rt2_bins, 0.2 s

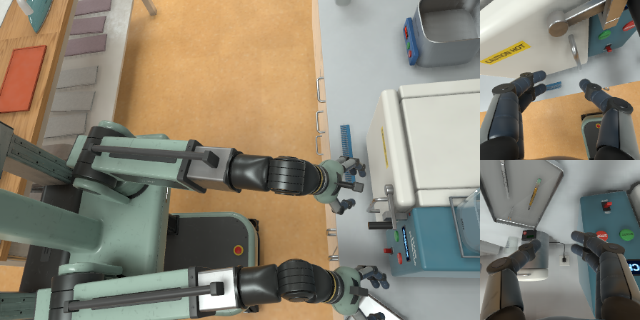R 682 -137 174, 68 -10 -73, 12 99 -3, 46, tips 0 -39 146, 12 25 147, -12 25 147. L 648 97 223, 57 15 -81, -25 -91 -34, 52, tips 0 39 146, 12 -29 147, -12 -29 147. Camera 544 -130 998, -19 36 -91, 98 2 -20

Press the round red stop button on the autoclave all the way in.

0 128 132 127 126 101 124 202 128 134 128 128 125 128 128 125 128 124 115 130 138 105 116 176 128 124 128 128 130 128 128 130 128
